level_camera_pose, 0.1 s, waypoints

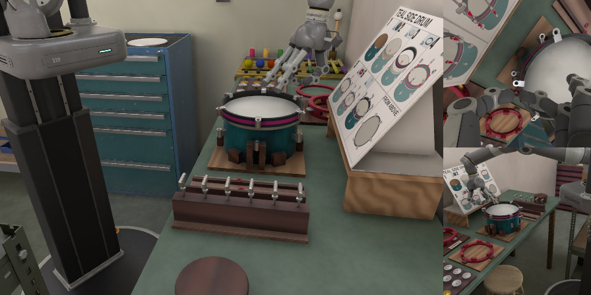R 229 289 929, -14 99 -6, -90 -16 -41, 7, tips 0 -17 158, 30 100 174, 0 13 160, -30 106 171. Base. Camera 468, -1 47 88, 100 2 0
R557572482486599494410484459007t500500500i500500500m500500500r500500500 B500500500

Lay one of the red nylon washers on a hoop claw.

R557576481485599495410484460000t500503499m500495498r500504497 B501500500
